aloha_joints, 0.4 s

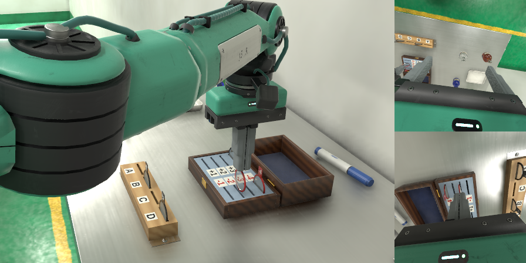R joints 82 -1 -84 43 80 -88 -45, 751 23 80, 0 0 -100, -100 1 0, 0. L joints 91 53 -65 103 -83 115 -128, 551 309 325, 0 0 -100, 0 100 0, 110. Torso joints 649. Camera 458 -534 433, 33 84 -44, 93 -35 2
[1.595, 0.924, -1.128, 1.802, -1.443, 2.015, -2.232, 1.00, 1.432, -0.019, -1.467, 0.755, 1.394, -1.535, -0.791, 0.00, 0.649]

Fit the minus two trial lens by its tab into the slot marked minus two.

[1.595, 0.924, -1.128, 1.802, -1.443, 2.015, -2.232, 1.00, 1.412, -0.025, -1.470, 0.744, 1.381, -1.517, -0.796, 0.00, 0.649]
